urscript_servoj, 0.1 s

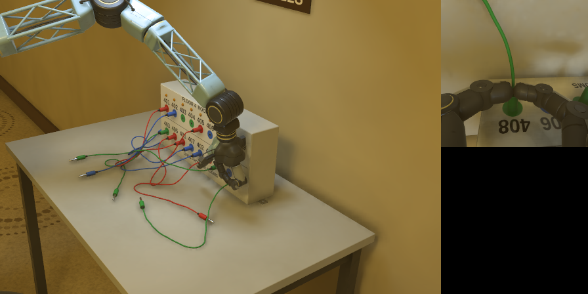R joints -1 71 -46 79 -109 -57 13, 814 -307 72, 17 13 -98, -16 98 10, 0, tips 0 -14 158, 30 123 158, 0 8 161, -30 128 154. Torso joints 663. Base. Camera 135 -1589 888, 40 81 -43, 90 -43 3
servoj([-0.0121, 1.2327, -0.8071, 1.3825, -1.9013, -0.9993, 0.2304])
rq_move(255)
set_thumb([0.000, -0.014, 0.158])
set_index([0.030, 0.123, 0.158])
set_middle([0.000, 0.008, 0.161])
set_ring([-0.030, 0.128, 0.154])
set_torso([0.663])
set_base([0.000, 0.000, 0.0000])

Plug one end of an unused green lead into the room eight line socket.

servoj([-0.0122, 1.2341, -0.8077, 1.3820, -1.9014, -0.9988, 0.2336])
rq_move(238)
set_thumb([0.000, -0.019, 0.158])
set_index([0.030, 0.127, 0.155])
set_middle([0.000, 0.018, 0.159])
set_ring([-0.030, 0.125, 0.157])
set_base([0.000, 0.000, -0.0007])
